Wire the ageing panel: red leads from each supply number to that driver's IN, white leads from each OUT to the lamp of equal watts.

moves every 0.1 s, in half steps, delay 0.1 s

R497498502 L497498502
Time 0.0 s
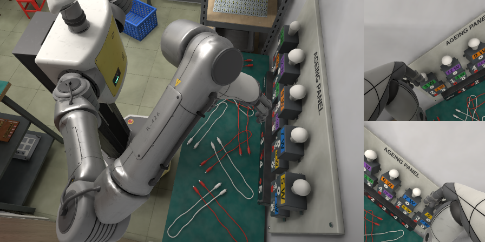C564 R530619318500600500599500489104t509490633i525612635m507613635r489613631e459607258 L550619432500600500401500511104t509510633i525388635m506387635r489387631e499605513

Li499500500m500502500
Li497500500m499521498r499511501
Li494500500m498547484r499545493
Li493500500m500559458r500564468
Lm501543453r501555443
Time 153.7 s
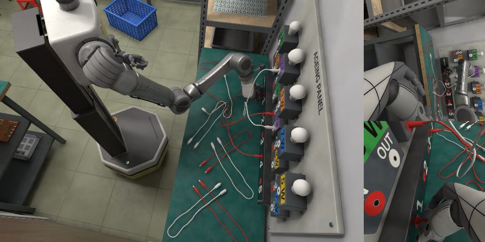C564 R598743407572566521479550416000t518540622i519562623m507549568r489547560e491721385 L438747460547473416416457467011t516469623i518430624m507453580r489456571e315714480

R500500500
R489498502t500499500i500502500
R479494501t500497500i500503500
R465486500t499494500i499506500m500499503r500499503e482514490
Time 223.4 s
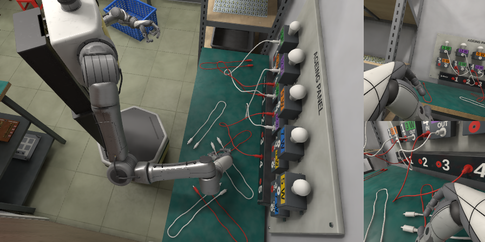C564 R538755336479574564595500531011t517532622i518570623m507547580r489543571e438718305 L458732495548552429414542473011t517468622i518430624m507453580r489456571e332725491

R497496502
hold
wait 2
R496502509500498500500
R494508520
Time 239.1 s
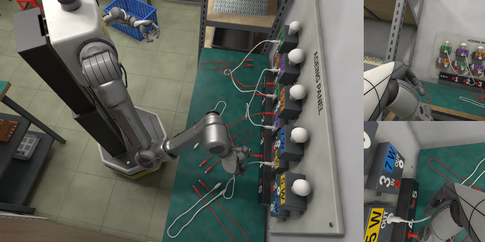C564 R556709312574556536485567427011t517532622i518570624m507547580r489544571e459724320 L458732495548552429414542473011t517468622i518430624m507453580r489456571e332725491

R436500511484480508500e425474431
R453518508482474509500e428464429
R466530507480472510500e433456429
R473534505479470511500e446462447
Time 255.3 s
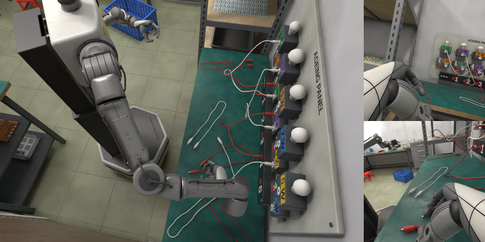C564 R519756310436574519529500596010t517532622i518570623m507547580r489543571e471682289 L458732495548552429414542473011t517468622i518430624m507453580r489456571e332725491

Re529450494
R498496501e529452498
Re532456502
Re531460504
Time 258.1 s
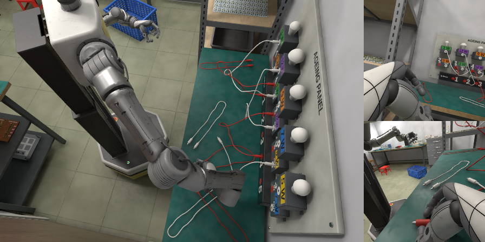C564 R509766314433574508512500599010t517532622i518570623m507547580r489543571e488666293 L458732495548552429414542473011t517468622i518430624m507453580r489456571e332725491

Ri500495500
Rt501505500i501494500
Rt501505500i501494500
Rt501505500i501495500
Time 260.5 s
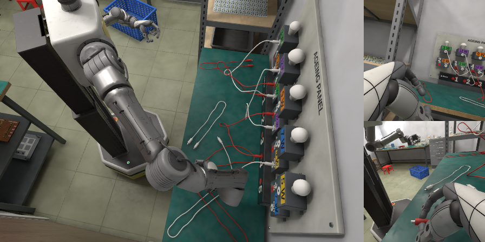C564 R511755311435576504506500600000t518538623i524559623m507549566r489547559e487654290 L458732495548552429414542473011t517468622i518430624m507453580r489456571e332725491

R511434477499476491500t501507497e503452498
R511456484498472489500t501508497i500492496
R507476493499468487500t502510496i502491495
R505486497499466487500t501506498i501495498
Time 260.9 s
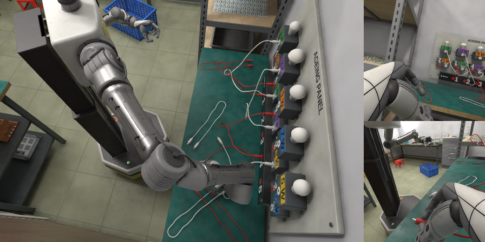C564 R514744306441580493490501599000t518538622i519560623m507549567r489547560e487647289 L458732495548552429414542473011t517468622i518430624m507453580r489456571e332726491

R504490500499466487500
R503490501499466487500
R502490499499464487500
R503490498498464485500
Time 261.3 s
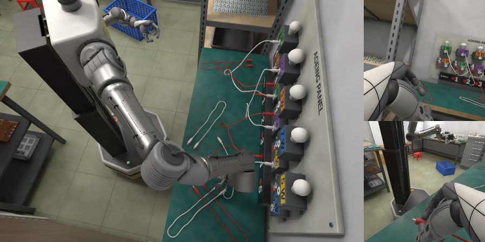C564 R516742304455586477461505592000t518538622i519560624m507549567r489547560e486642289 L458732495548552429414542473011t517468622i518430624m507453580r489456571e332726491

R503492498498466485500
R502490499499466487500
R502490499499466487500
R502492496498466485500
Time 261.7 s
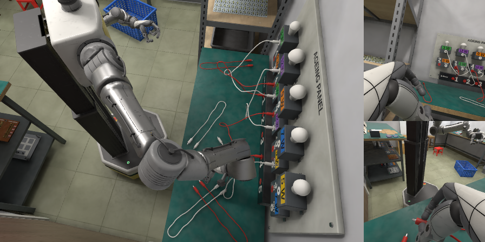C564 R517740303470590467442510581000t518538622i519560624m507549567r489547560e485639289 L458732495548552429414542473011t517468622i518430624m507453580r489456571e332726491

R502492496498466485500
R502490496499466487500
R501490497499466487500
R502492496498466485500
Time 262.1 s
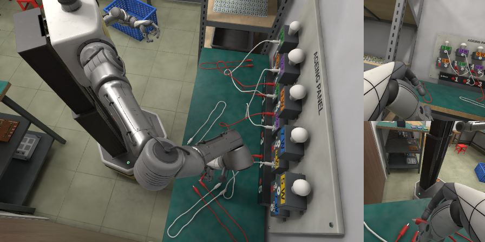C564 R519739302489591461424518563000t518538622i519560624m507549567r489547560e483635288 L458732495548552429414542473011t517468622i518430624m507453580r489456571e332726491

R502492496499466484500
R501492494499466484500
R500492496499466487500i501494497m500499501
R501490494499466487500t501505498r500499501
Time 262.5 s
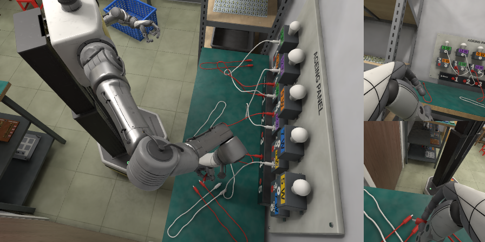C564 R521738301513591460412529538000t518538622i519560624m507549567r489547560e479629287 L458732495548552429414542473011t517468622i518430624m507453580r489456571e332726491

R501492494498466485500
R501492494498466485500
R501492494499466487500
R503492493499466487500
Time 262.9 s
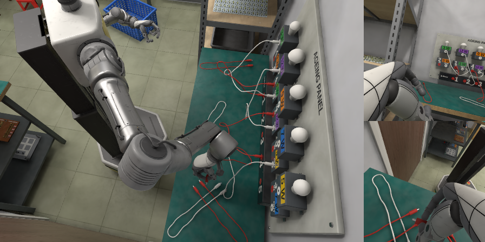C564 R523736300532588465409539514000t518538622i519560623m507548568r489546561e476623286 L458732495548552429414542473011t517468622i518430624m507453580r489456571e332726491

R503492493499466484500
R503492493499466484500
R501492494498464485500t501506498
R500492493499464487500t501508497i501493496
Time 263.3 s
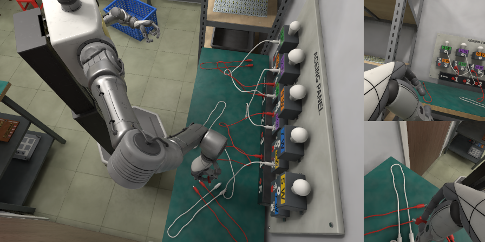C564 R525735298548584473412548494000t518538622i519560623m507548568r489546561e473619286 L458732495548552429414542473011t517468622i518430624m507453580r489456571e332726491

R504492491500466486500t501506498i501494497
R504492491499466484500
R503492493498466485500
R505492492498466485500t501507497i501493496
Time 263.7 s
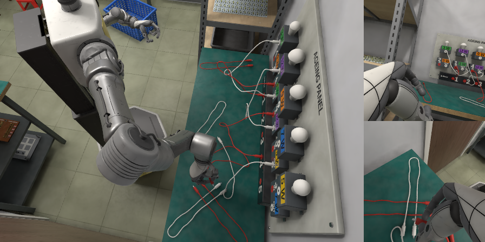C564 R527734297563577489425558468000t518538622i519560623m507548568r489546561e469611287 L458732495548552429414542473011t517468622i518430624m507453580r489456571e332726491

R505494492499466484500t501509497i501491496
R504492491499466484500t501507497i501493496
R505492490498466485500t501509497i502492496
R510492489499466487500t501510497i502490495
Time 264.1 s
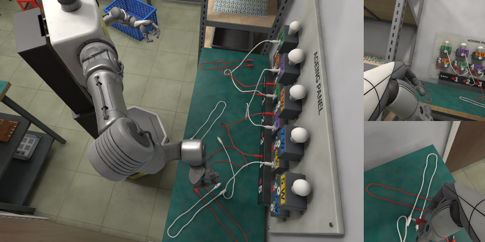C564 R529732296572569506442565450000t518538622i519560623m507548568r489546561e467607288 L458732495548552429414542473011t517468622i518430624m507453580r489456571e332726491

R520494490499466487500t501511496i502489494
R541496486499470487500t502513495i502488493
R568498484500474488500t501511496i502489494
R586502487499478491500t501510497i502490495r500500499
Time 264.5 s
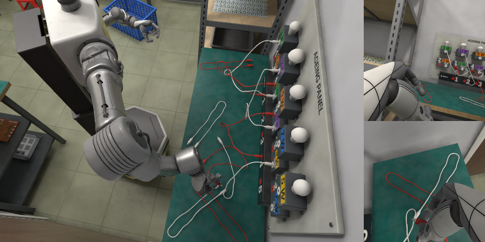C564 R534731294575563521460568439000t518538622i519560623m507548568r489546561e467608288 L458732495548552429414542473011t517468622i518430624m507453580r489456571e332726491

R596508492499480491500t501511496i502489494
R596518504499484491500t501512495i502488493
R590530517499486494500t501512495
R578536527499488494500t501512495
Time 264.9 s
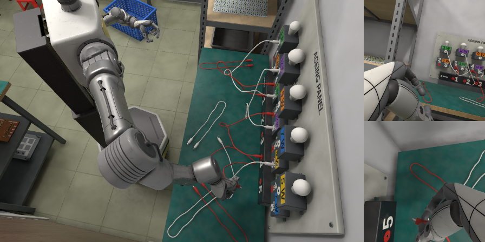C564 R554734293574558533474570434000t518538622i519560623m507548568r489546560e471618285 L458732495548552429414542473011t517468622i518430624m507453580r489456571e332726491

R565536533499490494500t501512495e533570501
R547528530500494496500
R530518522500496496500
R512508512
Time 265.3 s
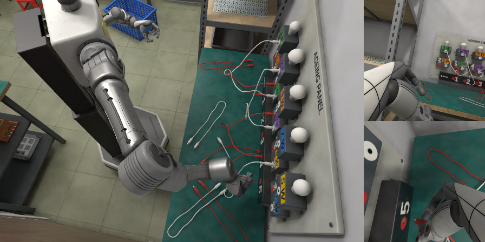C564 R569742299573556539482571432000t518538622i519560623m507548568r489546560e477633285 L458732495548552429414542473011t517468622i518430624m507453580r489456571e332725491

R503500505t501508497i502491495m500501499
Rt500505498i501494497
hold
hold
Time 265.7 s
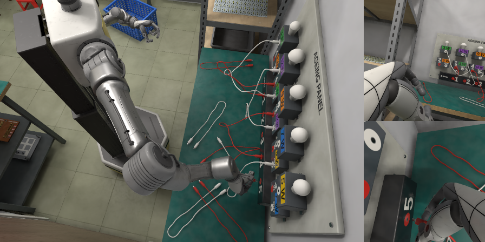C564 R571743300574555539483571431000t518538622i519560623m507549567r489546560e478636285 L458732495548552429414542473011t517468622i518430624m507453580r489456571e332725491

Rm500499501
hold
Re508492505
Re515488509
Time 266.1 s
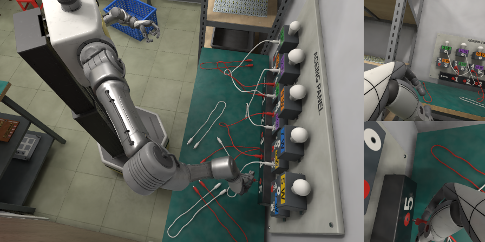C564 R571743300574555539483571431000t518538622i519560623m507548568r489546560e478636285 L458732495548552429414542473011t517468622i518430624m507453580r489456571e332725491

Re516484511
hold
Re512488509
R496498500
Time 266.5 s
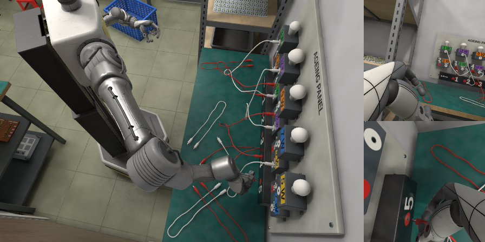C564 R571743300574555539483571431000t518538622i519560623m507548568r489546560e481633287 L458732495548552429414542473011t517468622i518430624m507453580r489456571e332725491

Re516490511
Re517486513
Rt500506499r500500501e517488513
hold
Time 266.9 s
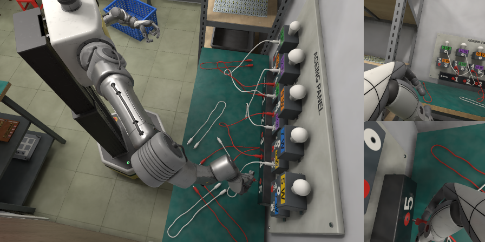C564 R571743300574555539483571431000t518538622i519560623m507548568r489546560e484630289 L458732495548552429414542473011t517468622i518430624m507453580r489456571e332725491

Re514490510
Re521490515
Re518488515
Re518490515
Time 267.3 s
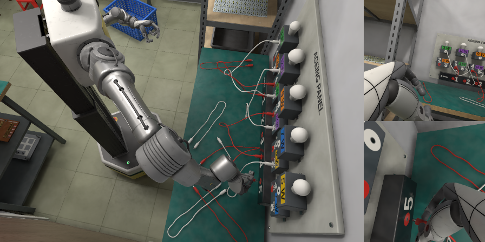C564 R571743300574555539483571431000t518538623i519560623m507548568r489546561e487628291 L458732495548552429414542473011t517468622i518430624m507453580r489456571e332725491

hold
Re515492512
hold
R500496500499496503500t500506498
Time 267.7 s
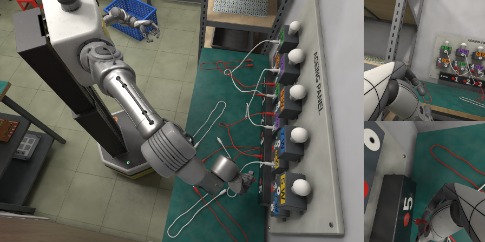C564 R571743300574555539483571431000t518538623i519560623m507548568r489546561e491626294 L458732495548552429414542473011t517468622i518430624m507453580r489456571e332725491

R501496497501492506500
R501496497503488508500
R502496496501486509500
R502494496501486509500t500505498
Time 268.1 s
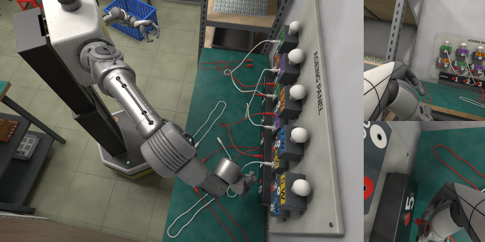C564 R571743300568558544485571431000t518538623i519560623m507548568r489546561e490626294 L458732495548552429414542473011t517468622i518430624m507453580r489456571e332725491

R503494498502486511500
R503494498502488511500
R503496498501488509500e498510497
R504496500500492504500
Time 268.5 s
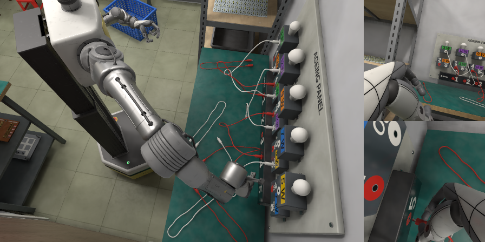C564 R572743299558563552486570430000t518538623i519560623m507548568r489546561e490627293 L458732495548552429414542473011t517468622i518430624m507453580r489456571e332725491

R505496497
R507496500
R506496501
R503496501
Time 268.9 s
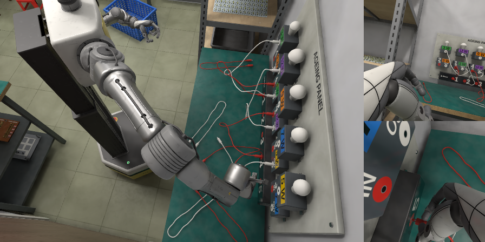C564 R574743299557563553487570430000t518538623i519560623m507548568r489546561e490628293 L458732495548552429414542473011t517468622i518430624m507453580r489456571e332725491

hold
hold
hold
Rt501507498i502493496
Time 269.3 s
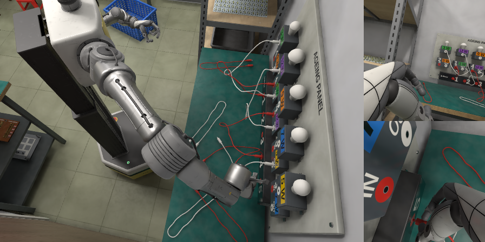C564 R574743299557563553487570430000t518538622i519560623m507548568r489546561e491629293 L458732495548552429414542473011t517468622i518430624m507453580r489456571e332725491

Rt501513496i503487493m500500501r500500501
Rt502520492i504481488
R503496501t502519492i503482488
R507496500t502522490i502478485m500500499r500500499
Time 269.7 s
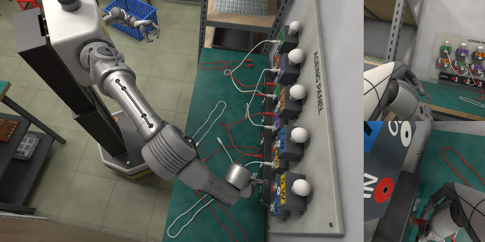C564 R574743299557563553487570430000t518539623i520560623m507548569r489546561e491629294 L458732495548552429414542473011t517468622i518430624m507453580r489456571e332725491

R511496498t503526488i505476483
R513498499t504529485i507473480
R515498498t504532482i507471477
R517496497t505536479i508469473
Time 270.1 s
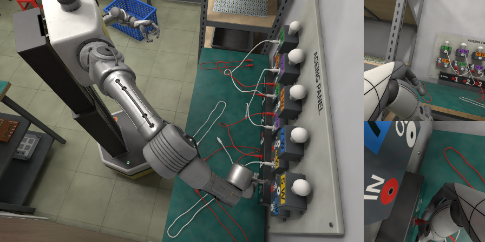C564 R576743298557563553487570430000t518538623i519560623m507548568r489546560e492630294 L458732495548552429414542473011t517468622i518430624m507453580r489456571e332725491

R515496498t505536479
R512496497t505535480
Rt505535480
Rt505535479i508469475
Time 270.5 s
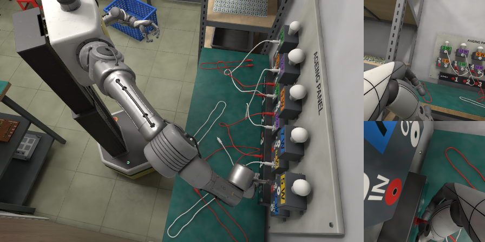C564 R576743298556563553487570430000t518539623i519560623m507548568r489546560e492630294 L458732495548552429414543473011t517468622i518430624m507453580r489456571e332725491

Rt505535479
Rt503528486i506475483
Rt501510496i502490495
R511496498t500499500i500501500
R506496499
R497498502t500499500i500501500
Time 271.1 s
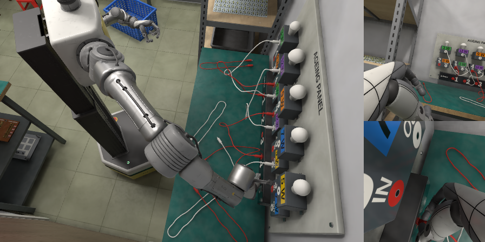C564 R578743298557563553487570430000t518538623i519561623m507548568r489546560e492630294 L458732495548552429414542473011t517468622i518430624m507453580r489456571e332725491

R488496503t500499500i500502500
R482492502t499497500i499504500e488498491
R472486496501498502500t499493500i499507500m500499504r500499503e476494484
R459480490t499495499i499507500m500499507r500498506e467484481
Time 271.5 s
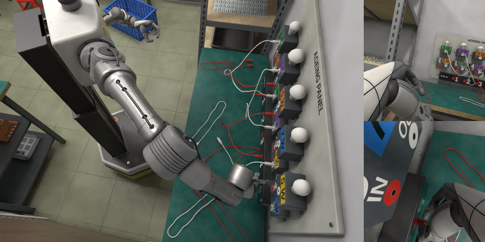C564 R575742298557563553487570430004t517536623i519563623m507548568r489546560e491630293 L458732495548552429414542473011t517468622i518430624m507453580r489456571e332725491

R444470485500500500500m500498508r500497507e449470475
R427462481m500500507r500498507
R416460486m500500505r500499505
R408464496m500501504
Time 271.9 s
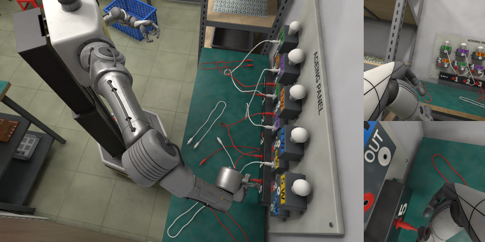C564 R560735294557563552486570430011t517531622i518570623m507547578r489543569e476621287 L458732495548552429414542473011t517468622i518430624m507453580r489456571e332725491

R405476514
R403484529r500500501
R402490539
R403494541
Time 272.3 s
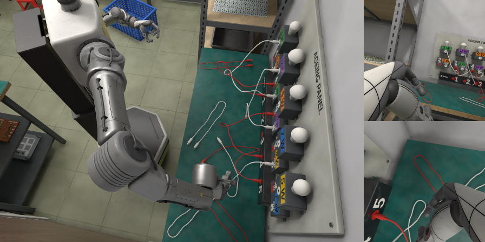C564 R539732298557563552487570430011t517531622i518570623m507547580r489543571e463614284 L458732495548552429414542473011t517468622i518430624m507453580r489456571e332725491

R406496542
R414496539
R437496532
R462498521
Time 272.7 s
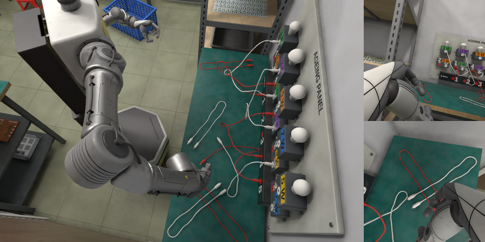C564 R522731305557563553487570430011t517531622i518570623m507547580r489543571e456608284 L458732495548552429414542473011t517468622i518430624m507453580r489456571e332725491

R480500513
hold
hold
hold
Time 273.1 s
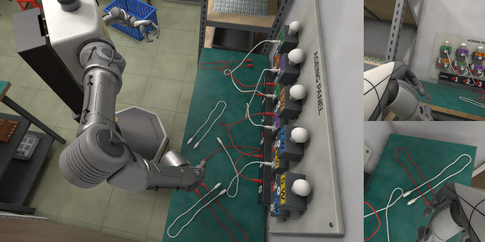C564 R520731306556563553487570430011t517531622i518570623m507547580r489543571e455608284 L458732495548552429414542473011t517468622i518430624m507453580r489456571e332725491

hold
hold
hold
R499498503
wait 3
R498498504
R505498511504502500500
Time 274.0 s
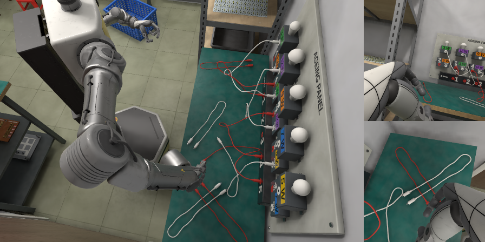C564 R520731307556563553487570430011t517531622i518570623m507547580r489543571e455608284 L458732495548552429414542473011t517468622i518430624m507453580r489456571e332725491

R514494527511508498500
R525492544518514498500
R533490562525518499500e528508504
R541488578532524499500e536512506
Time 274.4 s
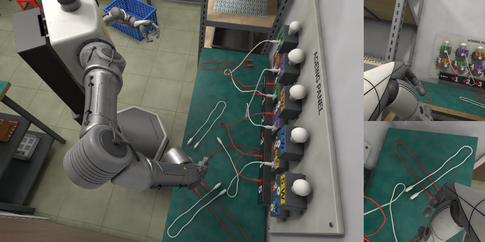C564 R525730314561557555482577439011t517531622i518570623m507547580r489543571e459609284 L458732495548552429414542473011t517468622i518430624m507453580r489456571e332725491

R546486594542532500500e541518505
R551484605550538502500e545526505
R552482614555544506500e547534504
R552482618562552509500
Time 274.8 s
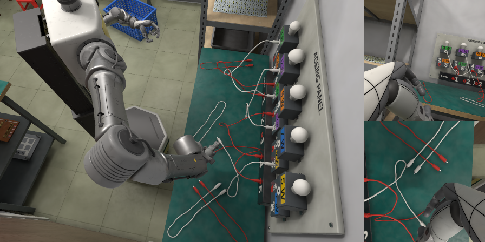C564 R536726334575540553469592474011t517531622i518570623m507547580r489543571e469615285 L458732495548552429414542473011t517468622i518430624m507453580r489456571e332725491

R552480618568558515500
R549480610571564520500e538562500 Le500498500
R544482598575570526500e526572496 Le498500501
R537488576577578533500e513582490
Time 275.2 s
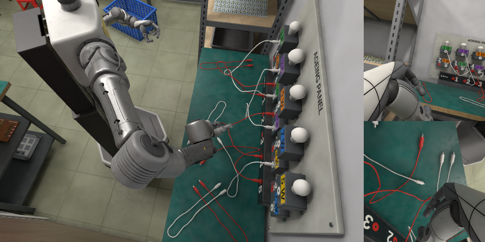C564 R549722357590529532460584537011t517531622i518570623m507547580r489543571e477627286 L458732495548552429414542473011t517468622i518430624m507453580r489456571e332725491

R534492554578584539500e505584490
R527500533577586542500e495584489
R518508510573588546500e479584485
R508518490571588550500e465584482
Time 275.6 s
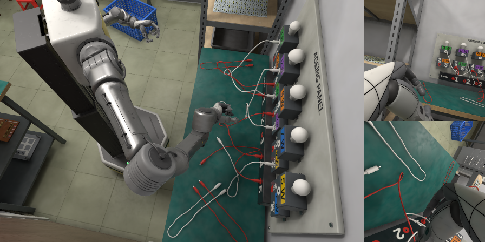C564 R556722365589546499479542589011t517531622i518570623m507547580r489543571e478640284 L458732495548552429414542473011t517468622i518430624m507453580r489456571e332725491

R497526472567586551500e452580480
R484530458562584551500e443574481
R472532451556580552500e437566482
R464532449550574551500e436552483
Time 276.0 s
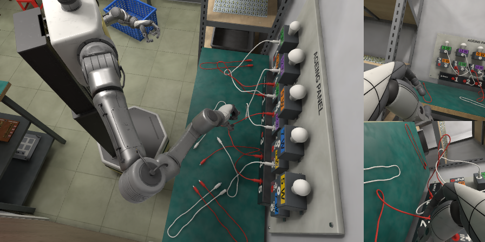C564 R554730358550585484543492590011t517531622i518570623m507547580r489543571e466659280 L458732495548552429414542473011t517468622i518430624m507453580r489456571e332725491

R458528451546568547500e435544486
R455524455540562541500e436538488
R455518457532554537500e440530490
R456512464527544533500e448518492
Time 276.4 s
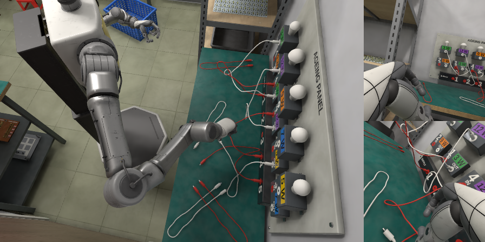C564 R544737348513599501583489555011t517531622i518570623m507547580r489543571e452666277 L458732495548552429414542473011t517468622i518430624m507453580r489456571e332725491

R462508472521536527500e456514494
R471504480517526520500e467510497
R480502487510518513500e477506498
R490500495504508507500e490502499
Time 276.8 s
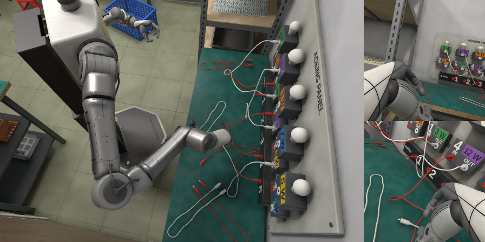C564 R536739343497599515594498533011t517531622i518570623m507547580r489543571e445668276 L458732495548552429414542473011t517468622i518430624m507453580r489456571e332725491

hold
R498498501
hold
hold
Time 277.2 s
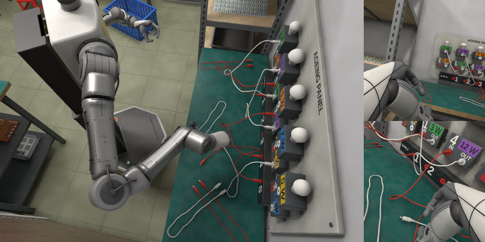C564 R535739342495598517595500530011t517531622i518570623m507547580r489543571e444668276 L458732495548552429414542473011t517468622i518430624m507453580r489456571e332725491

R503502501503500501500
R507508500509498504500
R513518502516496507500
R519526500524496509500
R524532501530494510500
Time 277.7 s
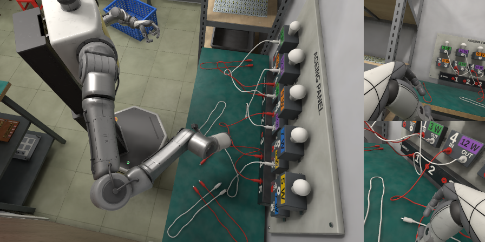C564 R537742343490596526595501532011t517531622i518570623m507547580r489543571e449665276 L458732495548552429414542473011t517468622i518430624m507453580r489456571e332725491

R527534498531494512500e575452510
R529532494528496511500e556494515
R528530497528496511500e519566519
R522530501530494510500e497608525
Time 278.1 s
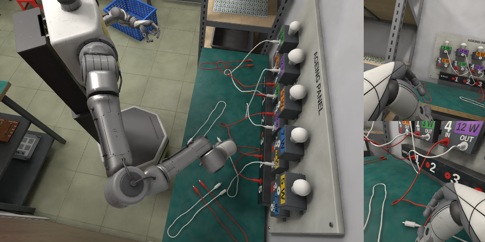C564 R543749343482588543594501535011t517531622i518570623m507547580r489543571e459661278 L458732495548552429414542473011t517468622i518430624m507453580r489456571e332725491

R518528503529494508500e501602532
R514520503521496508500
R509512504513496506500
hold
